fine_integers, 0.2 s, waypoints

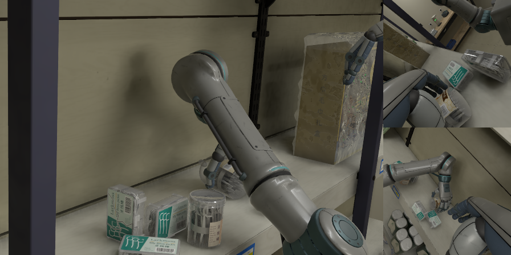R 288 -83 234, 0 0 -100, 99 17 0, 93, tips 15 -10 122, 21 103 119, 4 105 123, -13 105 119, -28 101 98. L 519 -20 37, 13 -7 -99, 44 90 0, 85, tips 15 3 122, 21 -97 121, 4 -98 123, -12 -98 120, -28 -97 101. Camera 192 964 377, 38 -90 -24, -91 -40 7
28788,-8291,23389,-20204,-24046,-2,9310,1482,-971,12204,2128,10338,11907,393,10506,12291,-1256,10535,11947,-2835,10150,9843,51936,-2028,3654,6830,29206,-550,8500,1503,277,12190,2115,-9668,12058,409,-9778,12292,-1244,-9837,11960,-2813,-9721,10072

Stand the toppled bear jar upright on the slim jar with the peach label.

28774,-8274,23393,-20205,-24047,-1,9310,1481,-970,12205,2128,10337,11907,393,10506,12291,-1256,10535,11947,-2835,10149,9843,51916,-2019,3665,6833,29205,-552,5831,1502,-909,12189,2115,-7892,12252,410,-8502,12297,-1244,-8754,11958,-2814,-9034,10391
